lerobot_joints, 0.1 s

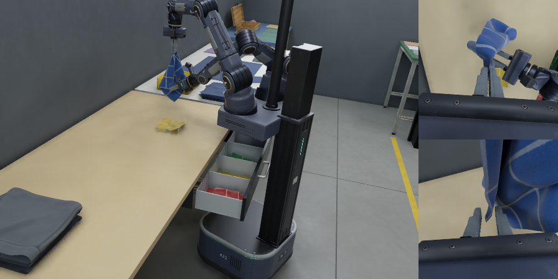R joints -85 84 -50 103 48 -14 16, 512 123 948, 86 8 -50, 10 -100 0, 23. L joints -21 37 -1 67 -18 84 -46, 539 105 1148, 0 0 -100, -94 -35 0, 3. Torso joints 579. Base. Camera -880 1708 1633, 52 -74 -42, -79 -61 8
{"right_j1.pos": -84.6, "right_j2.pos": 84.5, "right_j3.pos": -49.7, "right_j4.pos": 103.0, "right_j5.pos": 48.4, "right_j6.pos": -14.5, "right_j7.pos": 15.7, "right_grip.pos": 21, "left_j1.pos": -21.0, "left_j2.pos": 37.3, "left_j3.pos": -1.3, "left_j4.pos": 66.6, "left_j5.pos": -18.4, "left_j6.pos": 83.5, "left_j7.pos": -46.4, "left_grip.pos": 2, "t1.pos": 579.1, "forward.pos": 0.0, "left.pos": 0.0, "turn_left.pos": 0.0}

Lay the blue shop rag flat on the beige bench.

{"right_j1.pos": -84.6, "right_j2.pos": 84.4, "right_j3.pos": -49.6, "right_j4.pos": 103.1, "right_j5.pos": 48.4, "right_j6.pos": -14.6, "right_j7.pos": 15.8, "right_grip.pos": 0, "left_j1.pos": -21.0, "left_j2.pos": 37.3, "left_j3.pos": -1.2, "left_j4.pos": 66.6, "left_j5.pos": -18.4, "left_j6.pos": 83.5, "left_j7.pos": -46.5, "left_grip.pos": 4, "t1.pos": 579.1, "forward.pos": 0.0, "left.pos": 0.0, "turn_left.pos": 0.0}
